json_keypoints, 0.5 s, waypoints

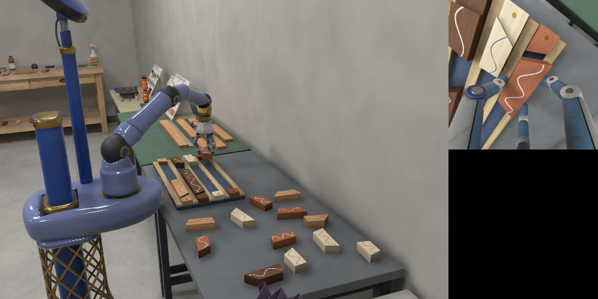R 531 398 92, -1 0 -100, 100 -1 -1, 59, tips 0 -37 151, 32 20 150, -33 19 151. Base. Camera -66 -1655 807, 30 90 -32, 94 -33 -3
{"arm": {"points": [531.4, 398.4, 211.9, 490.9, 398.4, 92.1, 570.2, 397.9, 91.6], "thumb": [0.0, -36.9, 151.0], "index": [32.5, 19.7, 150.3], "middle": [-32.8, 19.4, 150.7]}, "base": [0.0, 0.0, 0.000]}

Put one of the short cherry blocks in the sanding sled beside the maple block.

{"arm": {"points": [531.3, 397.5, 191.6, 498.6, 398.2, 71.7, 563.2, 397.5, 71.5], "thumb": [0.0, -31.7, 150.3], "index": [30.7, 16.7, 149.8], "middle": [-30.8, 15.8, 150.3]}, "base": [0.0, 0.1, 0.000]}
